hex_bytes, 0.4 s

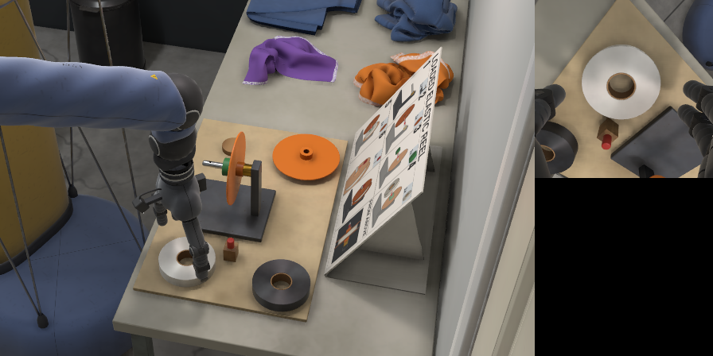R -135 1243 1103, 2 100 2, -45 -1 89, 132, tips 0 -78 177, 15 76 178, -15 76 178. Base. Camera 2097, 1 70 72, 100 -1 0

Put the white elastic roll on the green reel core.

8057F38188018257F7223800800800800800800800800800800800800
